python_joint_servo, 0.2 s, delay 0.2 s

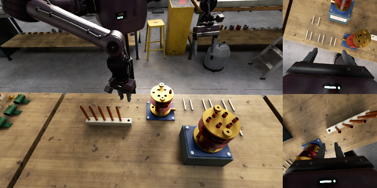R joints 111 37 -127 106 -62 10 25, 468 -180 225, 0 1 -100, -75 -66 -1, 30. L joints 123 73 -116 123 -70 -1 -60, 478 270 348, 37 -13 -92, -34 -94 0, 82. Torso joints 916. Base. Camera 898 -288 736, -61 28 -75, 46 89 -4
right.servo_j([1.937, 0.643, -2.213, 1.842, -1.085, 0.172, 0.432])
right.gripper.move(0.030)
left.servo_j([2.148, 1.270, -2.019, 2.149, -1.218, -0.010, -1.046])
left.gripper.move(0.082)
torso.move(0.916)
base.move(0.000, 0.000, 0.000)

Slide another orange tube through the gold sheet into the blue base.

right.servo_j([1.879, 0.795, -2.210, 1.853, -1.111, 0.091, 0.315])
left.servo_j([2.145, 1.270, -2.022, 2.147, -1.214, -0.013, -1.049])
torso.move(0.917)
